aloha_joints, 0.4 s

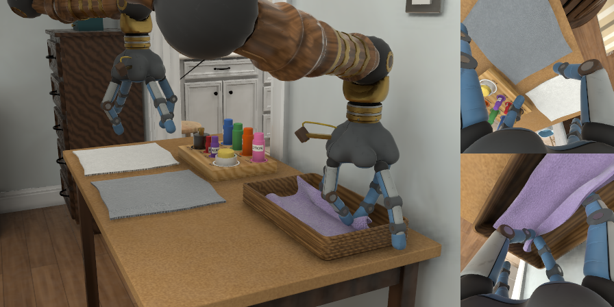R joints 43 52 -87 72 53 -81 34, 735 -274 42, 0 0 -100, 100 -5 0, 1, tips 0 -18 177, 116 0 177, 0 3 178, -116 0 177. L joints 68 60 -114 127 52 -91 76, 467 214 143, 0 0 -100, -98 -19 0, 95, tips 0 57 179, 146 0 157, 0 -57 179, -144 0 159. Torso joints 507. Base. Camera 162 -975 408, 40 88 -27, 91 -41 0
[1.179, 1.040, -1.988, 2.209, 0.907, -1.591, 1.326, 0.48, 0.000, 0.057, 0.179, 0.146, 0.000, 0.157, 0.000, -0.057, 0.179, -0.144, 0.000, 0.159, 0.758, 0.913, -1.521, 1.265, 0.926, -1.418, 0.586, 0.01, 0.000, -0.018, 0.177, 0.116, 0.000, 0.177, 0.000, 0.003, 0.178, -0.116, 0.000, 0.177, 0.507, 0.000, 0.000, 0.000]

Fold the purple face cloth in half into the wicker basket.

[1.179, 1.040, -1.988, 2.210, 0.907, -1.591, 1.326, 0.49, 0.000, 0.056, 0.179, 0.146, 0.000, 0.157, 0.000, -0.057, 0.179, -0.147, 0.000, 0.157, 0.743, 0.915, -1.514, 1.242, 0.929, -1.410, 0.576, 0.20, 0.000, -0.029, 0.179, 0.141, 0.000, 0.161, 0.000, 0.031, 0.179, -0.144, 0.000, 0.160, 0.507, 0.000, 0.000, 0.000]
